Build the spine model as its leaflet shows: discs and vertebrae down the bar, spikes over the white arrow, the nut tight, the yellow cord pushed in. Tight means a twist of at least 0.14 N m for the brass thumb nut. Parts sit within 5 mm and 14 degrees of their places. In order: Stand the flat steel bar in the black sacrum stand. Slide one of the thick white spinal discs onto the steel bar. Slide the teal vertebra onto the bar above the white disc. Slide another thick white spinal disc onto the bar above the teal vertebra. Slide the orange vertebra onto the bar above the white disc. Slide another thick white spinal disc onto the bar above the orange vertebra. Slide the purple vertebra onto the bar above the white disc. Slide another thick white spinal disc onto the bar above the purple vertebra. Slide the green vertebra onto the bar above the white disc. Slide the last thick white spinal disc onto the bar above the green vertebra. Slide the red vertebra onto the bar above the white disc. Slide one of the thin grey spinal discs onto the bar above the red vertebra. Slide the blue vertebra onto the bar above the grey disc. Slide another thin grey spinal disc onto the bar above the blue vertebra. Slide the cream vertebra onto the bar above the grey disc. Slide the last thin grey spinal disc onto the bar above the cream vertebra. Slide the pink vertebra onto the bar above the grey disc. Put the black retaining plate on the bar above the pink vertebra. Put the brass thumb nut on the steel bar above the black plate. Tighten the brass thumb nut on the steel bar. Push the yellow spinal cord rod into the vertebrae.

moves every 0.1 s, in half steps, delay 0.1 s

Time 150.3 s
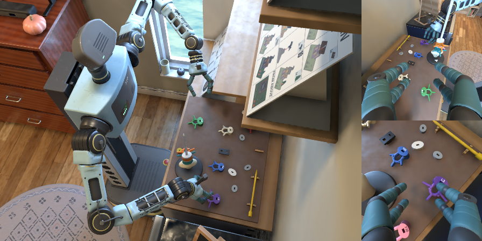C560 R495855365543587526551500414056t519464631i519536631m481536631r481464631e403792320 L499812461512560421401500485049t519533631i519467631m481467631r481533631e445751559

L506614469511478501500
L499588465508484500500
L499560471506488498500
L498534484
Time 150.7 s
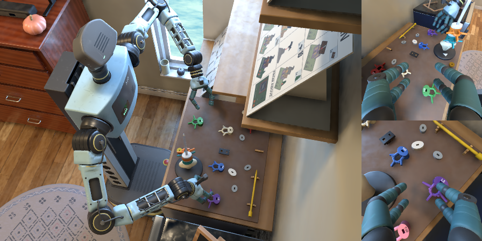C560 R495855365543587526551500414056t519464631i519536631m481536631r481464631e403792320 L500830457520564425403500474049t519533631i519467631m481467631r481533631e450765556

hold
hold
hold
hold
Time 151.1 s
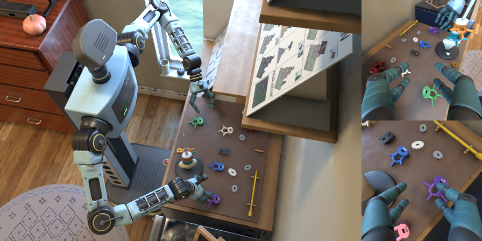C560 R495855365543587526551500414056t519464631i519536631m481536631r481464631e403792320 L500832456521564426404501473049t519533631i519467631m481467631r481533631e451767556

hold
hold
L498498499
R498498499
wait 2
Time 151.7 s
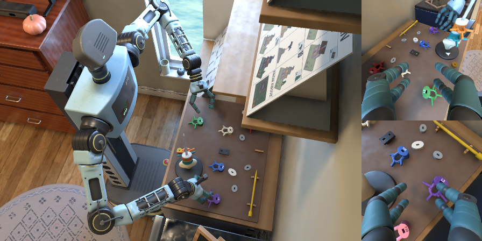C560 R495855365543587526551500414056t519464631i519536631m481536631r481464631e402792320 L500831456521564426404501473049t519533631i519467631m481467631r481533631e451767556

hold
R498522501
R498544501
R498556501
R498550501
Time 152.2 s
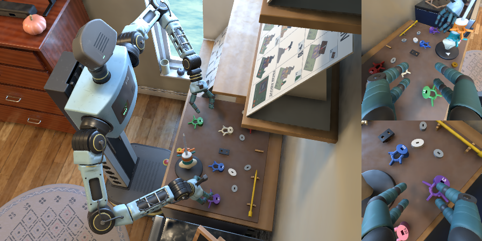C560 R495860365543587526551500414056t519464631i519536631m481536631r481464631e403794322 L500831456521564426404501473049t519533631i519467631m481467631r481533631e451767556

R497536505e506512509
R498522509e508508506
R499510519
R501502527
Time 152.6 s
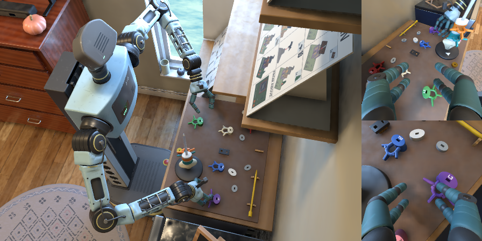C560 R495866366543587526551500414056t519464631i519536631m481536631r481464631e404796323 L500831456521564426404501473049t519533631i519467631m481467631r481533631e451767556

R503500534
R508498537
R514498540
R520498536
